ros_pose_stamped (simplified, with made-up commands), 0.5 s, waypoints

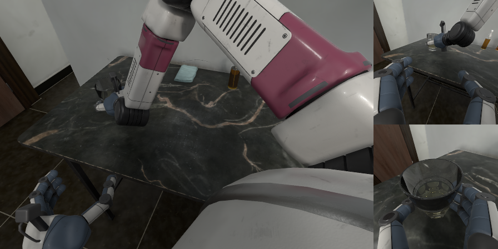R 769 -305 45, 88 -24 -41, -26 -97 0, 68, tips 0 -46 145, 23 42 147, 0 40 147, -23 36 146. L 513 -72 90, 69 -70 -17, -71 -70 0, 95, tips 0 57 145, 23 -56 147, 0 -55 147, -23 -56 147. Camera 212 -61 472, 47 -53 -71, -75 -66 0
right_pose: {position: {x: 0.7687, y: -0.3055, z: 0.0454}, orientation: {x: 0.833, y: -0.109, z: 0.538, w: 0.071}}
right_gripper: {position: 0.0683}
right_thumb: {thumb_x: 0.0000, thumb_y: -0.0457, thumb_z: 0.1451}
right_index: {index_x: 0.0230, index_y: 0.0425, index_z: 0.1467}
right_middle: {middle_x: 0.0000, middle_y: 0.0403, middle_z: 0.1466}
right_ring: {ring_x: -0.0230, ring_y: 0.0357, ring_z: 0.1465}
left_pose: {position: {x: 0.5134, y: -0.0716, z: 0.0898}, orientation: {x: 0.706, y: -0.295, z: 0.593, w: 0.248}}
left_gripper: {position: 0.0951}
left_thumb: {thumb_x: 0.0000, thumb_y: 0.0575, thumb_z: 0.1451}
left_index: {index_x: 0.0230, index_y: -0.0556, index_z: 0.1469}
left_middle: {middle_x: 0.0000, middle_y: -0.0554, middle_z: 0.1472}
left_ring: {ring_x: -0.0230, ring_y: -0.0559, ring_z: 0.1468}

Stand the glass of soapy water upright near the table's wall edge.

right_pose: {position: {x: 0.7688, y: -0.3054, z: 0.0452}, orientation: {x: 0.832, y: -0.109, z: 0.538, w: 0.071}}
right_gripper: {position: 0.0496}
right_thumb: {thumb_x: 0.0000, thumb_y: -0.0222, thumb_z: 0.1409}
right_index: {index_x: 0.0230, index_y: 0.0302, index_z: 0.1452}
right_middle: {middle_x: 0.0000, middle_y: 0.0268, middle_z: 0.1444}
right_ring: {ring_x: -0.0230, ring_y: 0.0233, ring_z: 0.1443}
left_pose: {position: {x: 0.5133, y: -0.0717, z: 0.0897}, orientation: {x: 0.706, y: -0.295, z: 0.593, w: 0.248}}
left_gripper: {position: 0.0955}
left_thumb: {thumb_x: 0.0000, thumb_y: 0.0580, thumb_z: 0.1451}
left_index: {index_x: 0.0230, index_y: -0.0560, index_z: 0.1469}
left_middle: {middle_x: 0.0000, middle_y: -0.0557, middle_z: 0.1471}
left_ring: {ring_x: -0.0230, ring_y: -0.0563, ring_z: 0.1468}
